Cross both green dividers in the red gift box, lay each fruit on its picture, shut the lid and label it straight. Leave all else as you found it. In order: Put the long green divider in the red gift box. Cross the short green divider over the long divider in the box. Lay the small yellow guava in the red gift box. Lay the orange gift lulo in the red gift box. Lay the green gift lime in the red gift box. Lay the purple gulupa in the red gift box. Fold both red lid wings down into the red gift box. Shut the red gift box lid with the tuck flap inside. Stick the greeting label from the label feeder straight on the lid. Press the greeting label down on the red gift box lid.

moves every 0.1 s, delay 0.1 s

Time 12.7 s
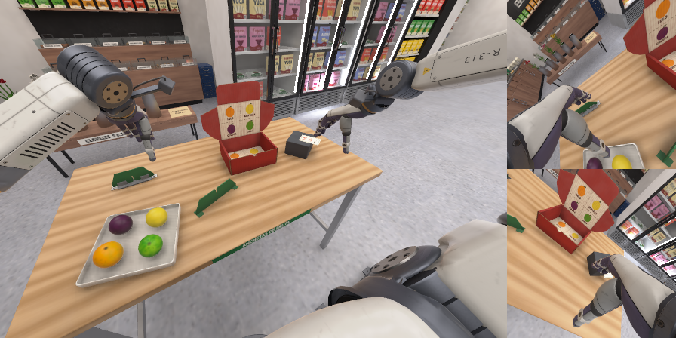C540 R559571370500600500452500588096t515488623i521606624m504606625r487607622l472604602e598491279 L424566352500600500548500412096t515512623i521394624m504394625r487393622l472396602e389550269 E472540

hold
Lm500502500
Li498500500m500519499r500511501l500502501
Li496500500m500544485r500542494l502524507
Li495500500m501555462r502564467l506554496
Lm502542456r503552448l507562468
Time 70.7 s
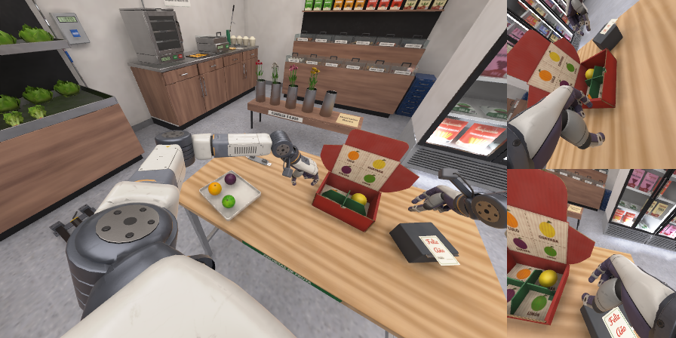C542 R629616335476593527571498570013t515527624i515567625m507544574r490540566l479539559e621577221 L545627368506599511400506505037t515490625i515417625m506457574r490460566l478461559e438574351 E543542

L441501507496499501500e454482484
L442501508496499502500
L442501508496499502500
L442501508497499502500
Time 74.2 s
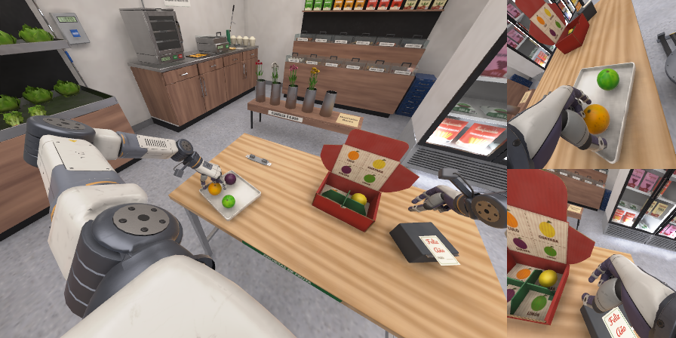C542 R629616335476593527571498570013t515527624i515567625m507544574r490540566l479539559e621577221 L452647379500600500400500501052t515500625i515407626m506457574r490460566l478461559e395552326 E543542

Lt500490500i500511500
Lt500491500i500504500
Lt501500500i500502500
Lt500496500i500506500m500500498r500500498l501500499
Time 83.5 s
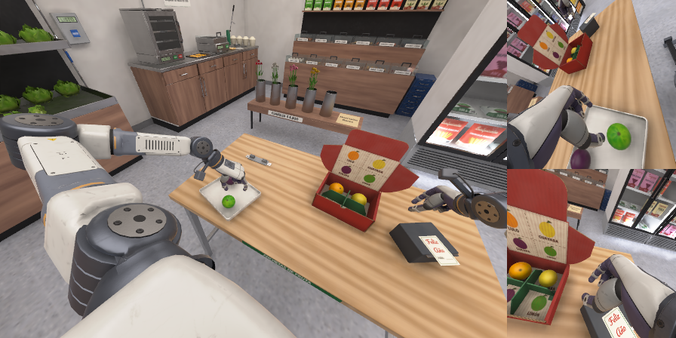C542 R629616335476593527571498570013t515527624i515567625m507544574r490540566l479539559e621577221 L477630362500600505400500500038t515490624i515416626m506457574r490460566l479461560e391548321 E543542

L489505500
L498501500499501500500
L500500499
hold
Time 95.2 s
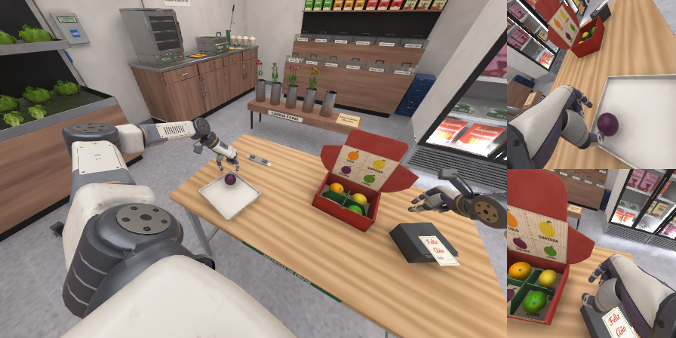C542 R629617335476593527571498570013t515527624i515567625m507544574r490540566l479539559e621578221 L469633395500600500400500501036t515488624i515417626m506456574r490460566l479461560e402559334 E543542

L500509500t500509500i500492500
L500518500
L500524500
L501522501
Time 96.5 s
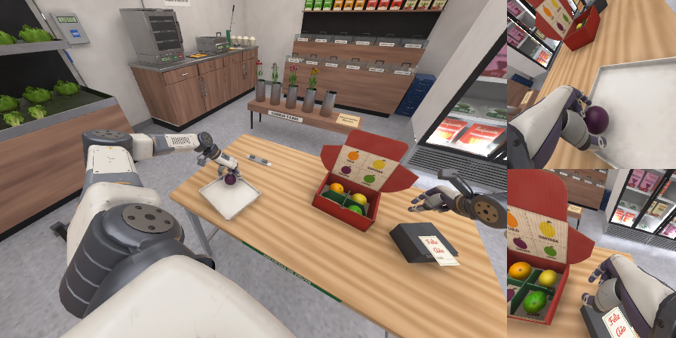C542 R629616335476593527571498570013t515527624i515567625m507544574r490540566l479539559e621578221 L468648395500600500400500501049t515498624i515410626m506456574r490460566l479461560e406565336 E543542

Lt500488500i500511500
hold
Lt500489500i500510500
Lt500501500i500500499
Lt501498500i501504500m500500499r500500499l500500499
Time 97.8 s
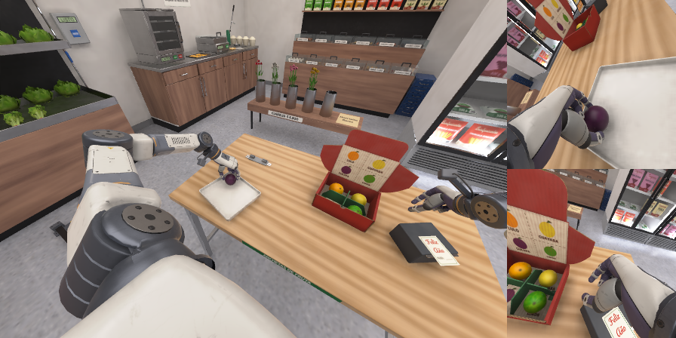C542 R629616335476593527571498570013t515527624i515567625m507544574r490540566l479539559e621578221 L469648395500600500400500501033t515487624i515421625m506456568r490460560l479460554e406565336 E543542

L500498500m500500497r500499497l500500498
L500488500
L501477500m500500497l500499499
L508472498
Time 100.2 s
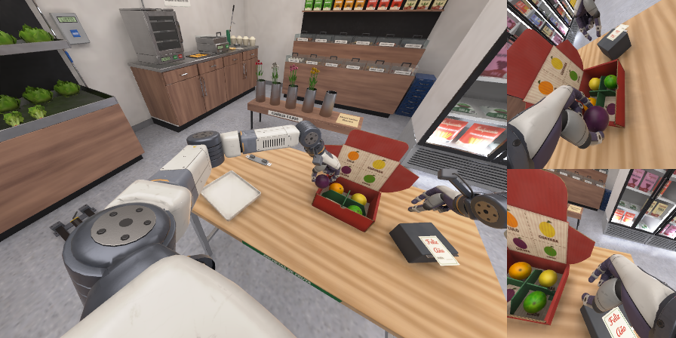C542 R629616335476593527571498570013t515527624i515567625m507544574r490540566l479539559e621578221 L568621367499600502400499503033t515487624i515421625m506455562r490457556l478458551e462576354 E543542

L533503490
L517503495
hold
hold
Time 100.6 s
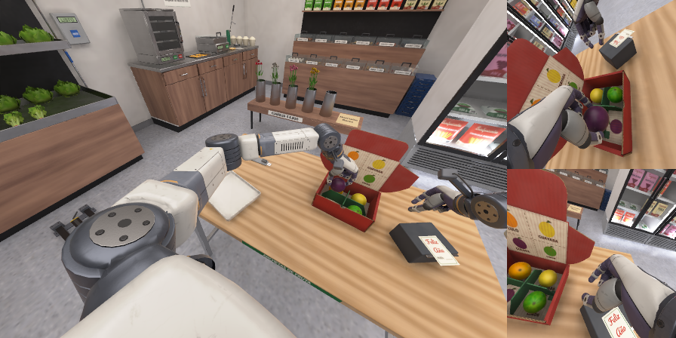C542 R629616335476593527571498570013t515527624i515567625m507544574r490540566l479539559e621578221 L579622364499600502400499503033t515487624i515421625m506455562r490457556l478458551e475577352 E543542

hold
hold
L501508500500499500500
L501517499
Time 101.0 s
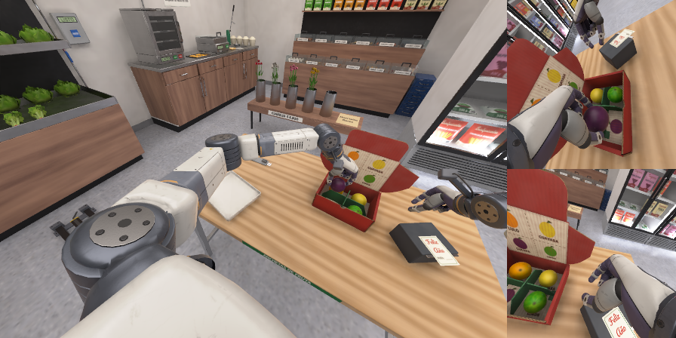C542 R629616335476593527571498570013t515527624i515567625m507544574r490540566l479539559e621578221 L579622364500600502400500503033t515487624i515421625m506455562r490457556l478458551e475577352 E543542

L500525499
L500528500e500509497
L500530500t502488499i500511499
L500531499
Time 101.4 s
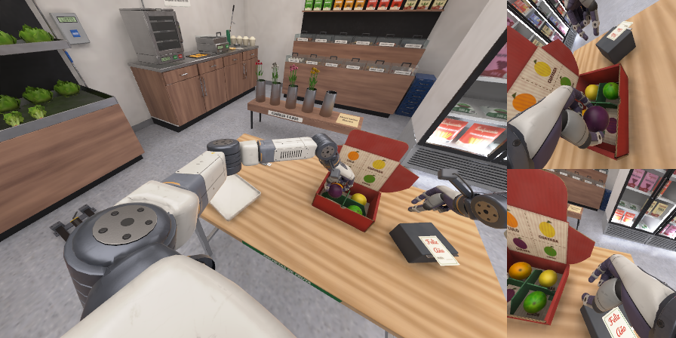C542 R629616335476593527571498570013t515527624i515567625m507544574r490540566l479539559e621578221 L580632364500600502400500502033t515487624i515421625m506455562r490457556l478458551e475580351 E543542

L499529499
L500524500
L500518501
L500514500
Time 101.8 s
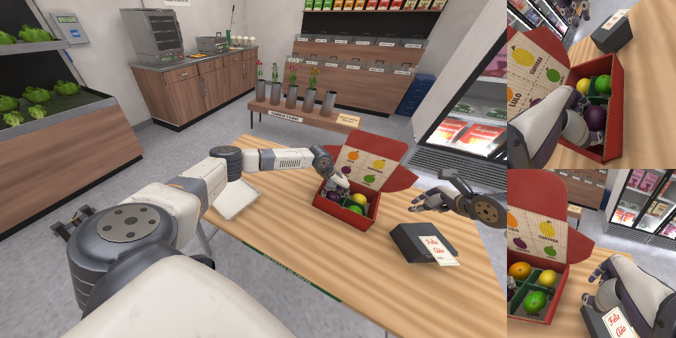C542 R629617335476593527571498570013t515527624i515567625m507544574r490540566l479539559e621578221 L580643364500600502400500502033t516487625i514421625m506455562r490457556l478458551e476585349 E543542

L500511500
L500510500
L500507500
Lt500488499
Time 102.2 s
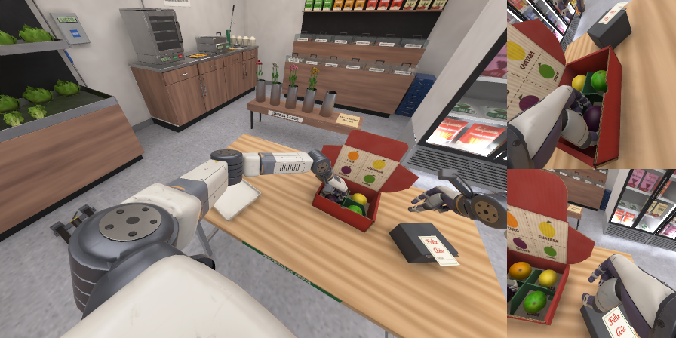C542 R629616335476593527571498570013t515527624i515567625m507544574r490540566l479539559e621578221 L579648364500600502400500502033t516487625i514421625m506455562r490457556l478458551e476588348 E543542

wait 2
Lt500494499i501506499
L500497500t501500500i500501500
L500488500t500502500i500498500
L500477500t500502500i500498500
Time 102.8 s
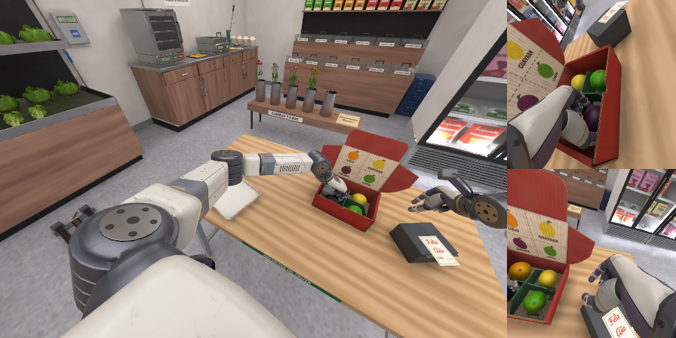C542 R629616335476593527571498570013t515527624i515567625m507544574r490540566l479539559e621578221 L580648364500600502400500502034t516487624i514421625m506455562r490457556l478458551e477588348 E543542

L500466500
L500459500500499500500i500499500m500501502r500501501l500501501e496480508
L500459500499496499500t499500500m500501506r500501502l500500503e496479508
L501461501498493499500m500500507r500502506l500501504
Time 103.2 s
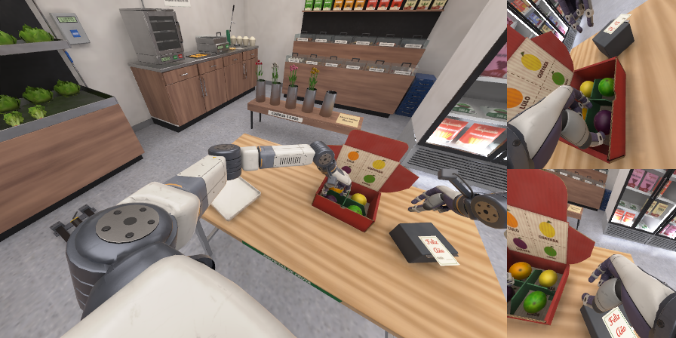C542 R629616335476593527571498570013t515527624i515567625m507544574r490540566l479539559e621578221 L580635364500600502400500502037t516489625i514419625m506455563r490457556l478458551e475583350 E543542

L502459502498489499500m500500506r500501504l501503504
L504454503498486498500i501500500m500500506r500501507l501502505
L506449504497482497500r500501505
L507447504497480496500m500501503r500501503
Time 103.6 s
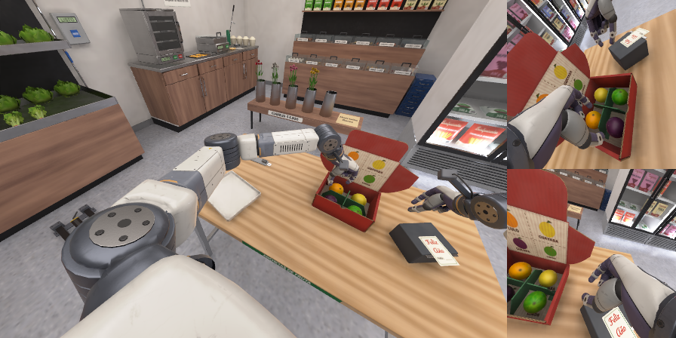C542 R629617335476593527571498570013t515527624i515567625m507544574r490540566l479539559e621578221 L580618364502600500401502487036t515489625i514418625m506456571r490459562l479461556e474575353 E543542

L509446505498478495500r500500502l500500502
L510445505498477494500m500500501r500500501e507477502
L511447507499475493500e511476501
L513448510499474493500e517475499
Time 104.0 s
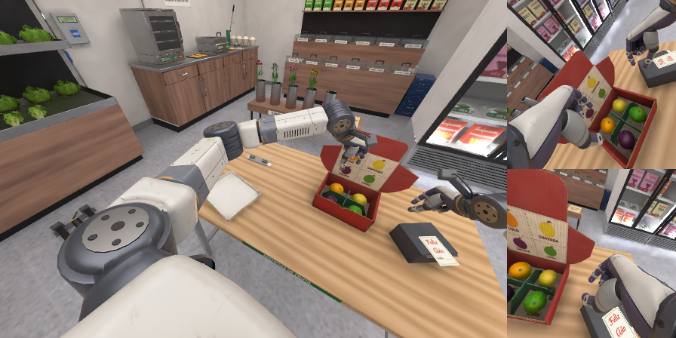C542 R629617335476593527571498570013t515527624i515567625m507544574r490540566l479539559e621578221 L584597366509600498409508458036t515489625i515418625m506457574r490460566l478461560e476567354 E543542

L516452515499474493500e523477496
L520455519498474493500e527476494
L523464525497476493500
L523475528496479494500
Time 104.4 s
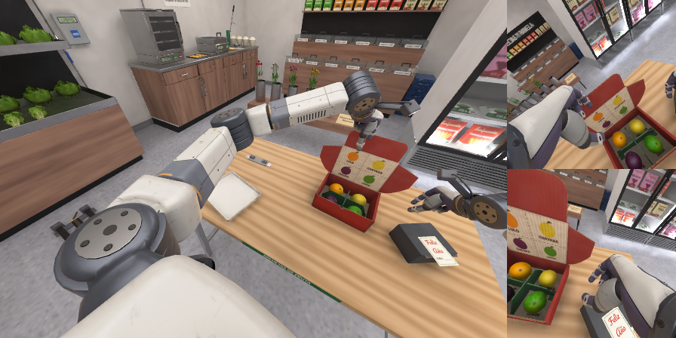C542 R629617335476593527571498570013t515527624i515567625m507544574r490540566l479539559e621578221 L591576372520598501432515428036t515489625i515418625m506456574r490460566l478461560e485557353 E543542

L521489527495483495500
L517500522495488496500
L510504513497494497500
hold
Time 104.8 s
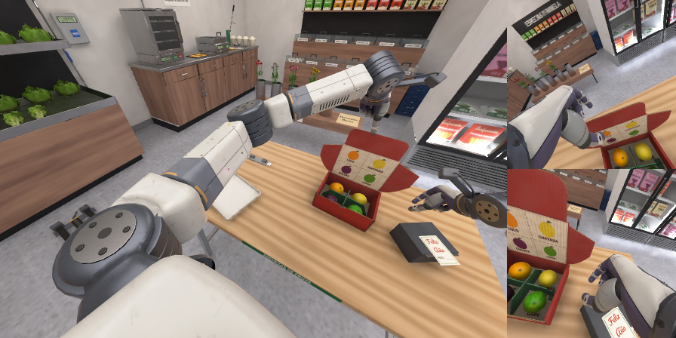C542 R629616335476593527571498570013t515527624i515567625m507544574r490540566l479539559e621577221 L599569383526597500452513413036t515489625i515418625m506456574r490460566l478461560e496552348 E543542

L500500501
L499500500500500500500
L500500500
hold
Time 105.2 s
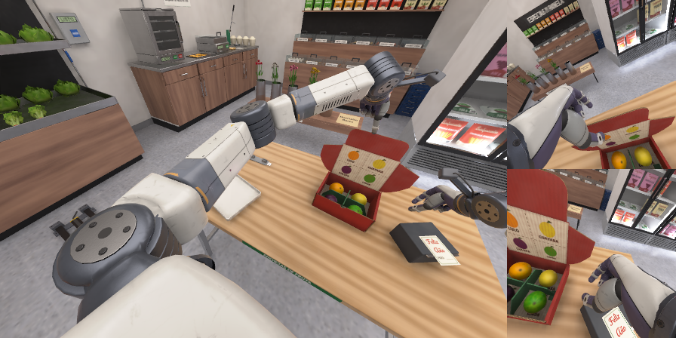C542 R629616335476593527571498570013t515527624i515567625m507544574r490540566l479539559e621577221 L600570384527596500454513412036t515489625i515418625m506456574r490460566l478461560e497552348 E543542

L502504501t500495500i500505500
L504511502499500501500
L506517502498500502500i500505500
L507519501497500502500t500496500i500505500
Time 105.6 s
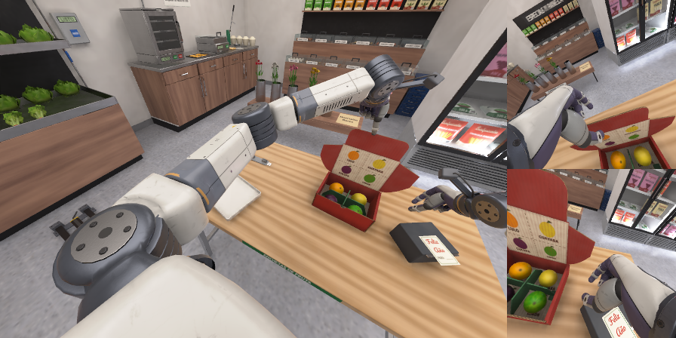C542 R629616335476593527571498570013t515527624i515567625m507544574r490540566l479539559e621577221 L601571384527596499454512412031t515486625i515422625m506456574r490460566l478461560e498553347 E543542

L507519500t500496500i500505500
L506518500i500505500
L504516500t500496500i500505500
L503513500t500495500i500505500
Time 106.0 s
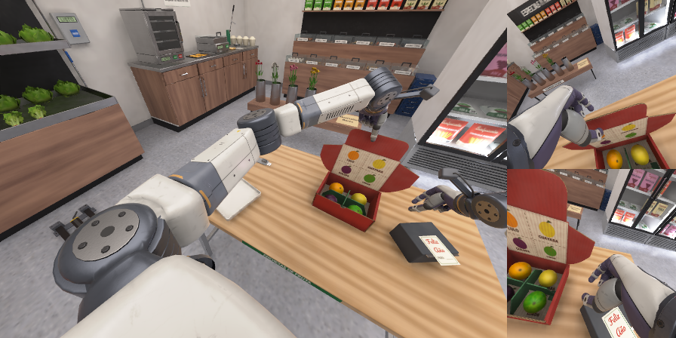C542 R629616335476593527571498570013t515527624i515567625m507544574r490540566l479539559e621577221 L604580384525597497454509412024t516481625i515428626m506456574r490460566l478461560e501556346 E543542

L502508500i500505500
Lt500495500i500505500
Lt500495500i500505500
Lt499495500i500505500
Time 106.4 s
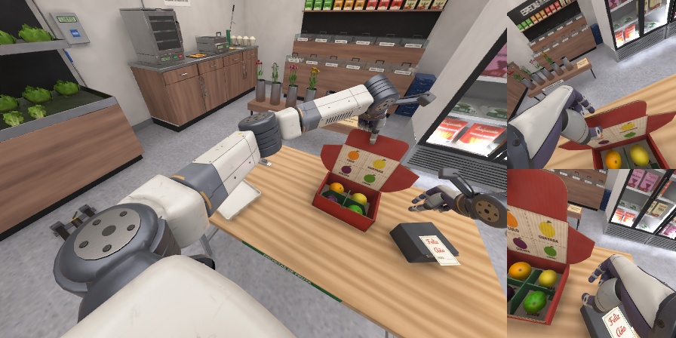C542 R629616335476593527571498570013t515527624i515567625m507544574r490540566l479539559e621577221 L604583384525597497454509412015t516476625i516434626m506456574r490460566l478461560e501558345 E543542

L500500500t499495500i500505500
Lt499495500i500506500
Lt500495500i500506500
Lt500494500i500506500
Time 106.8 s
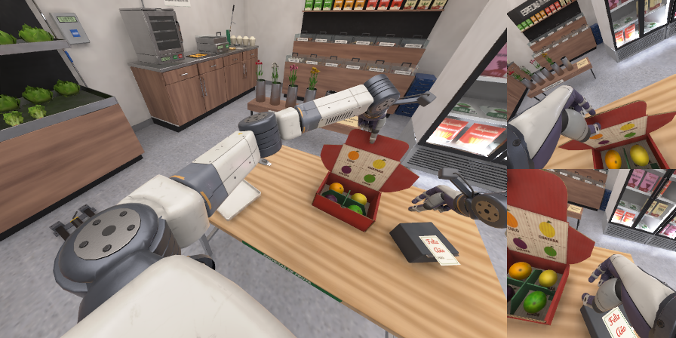C542 R629616335476593527571498570013t515527624i515567625m507544574r490540566l479539559e621577221 L604583384525597497454509412007t515471625i516439626m506456574r490460566l478461560e501558345 E543542

Lt500494500i501506500
Lt500494500i501506500
Lt500494499i501505499
Lt500494499
